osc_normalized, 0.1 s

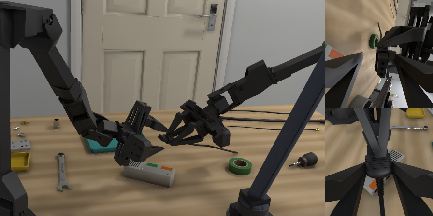R 253 71 104, -7 85 -53, 100 8 -1, 30. L 250 95 108, 9 -94 -34, 4 -34 94, 42. Camera -527 455 535, 85 -38 -37, -38 -92 8

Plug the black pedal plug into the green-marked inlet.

[-0.014, -0.004, 0.000, -0.005, -0.006, 0.031, 0.24, 0.001, 0.049, 0.019, -0.002, -0.024, -0.022, -0.30]
